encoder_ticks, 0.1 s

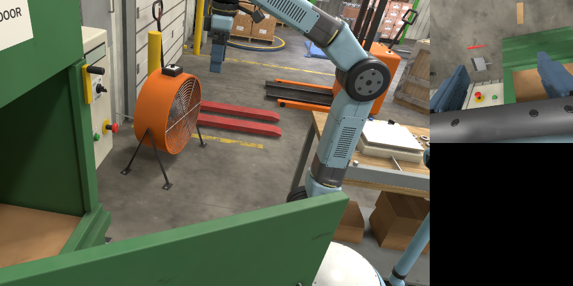R joints -4 -6 1 74 0 113 5, 537 31 1486, 0 0 -100, 0 100 0, 94. Camera 479 895 1758, 4 -85 -52, -99 -11 12
2003,1975,2055,2886,2049,3331,2100,94

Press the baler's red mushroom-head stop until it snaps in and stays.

2003,1976,2055,2886,2049,3331,2100,94
